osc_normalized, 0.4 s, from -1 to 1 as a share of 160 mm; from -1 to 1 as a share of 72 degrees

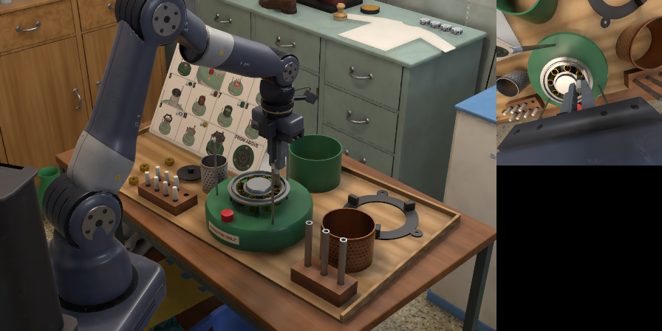R 454 -244 178, 0 0 -100, -41 -91 0, 10. Base. Camera -803 -616 946, 81 28 -51, 32 -95 -2

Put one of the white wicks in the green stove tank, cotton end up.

[0.000, -0.002, -0.179, 0.000, -0.002, -0.007, 1.00, 0.000, 0.000, 0.000]
